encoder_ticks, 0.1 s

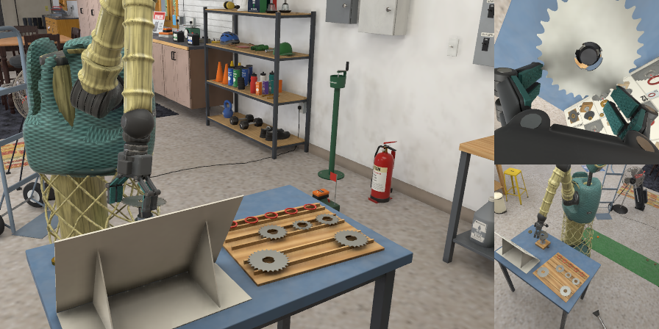R joints 156 13 -51 139 -5 -8 65, 320 -606 154, -7 -23 -97, 93 -36 2, 110. Torso joints 678. Base. Camera 771 -1744 716, -11 93 -35, 99 12 1
3818,2196,1469,3624,1994,1955,2793,110,678,0,0,2048

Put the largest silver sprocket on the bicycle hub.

3877,2265,1457,3606,1959,1918,2786,100,678,0,0,2048
